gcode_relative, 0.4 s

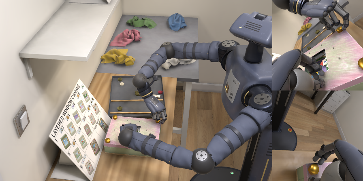R 443 -63 87, 0 1 -100, -70 72 1, 32, tips 15 23 124, 24 70 125, 6 70 125, -10 40 66, -22 39 59. L 579 72 86, -2 -26 -96, 9 96 -26, 2, tips 15 -39 124, 24 -56 125, 6 -56 125, -10 -40 67, -22 -39 60. Base. Camera 624 1170 1165, -5 -81 -59, -100 7 -2

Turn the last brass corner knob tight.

T1 G91 G1 X-1.1 Y-0.1 Z-2.1 A-0.1 B0.3 C39.3 S32.3
T2 G91 G1 X0.0 Y0.0 Z0.0 A0.0 B0.0 C0.0 S20.6
T2 M100 (thumb) 0.2 1.1 0.1
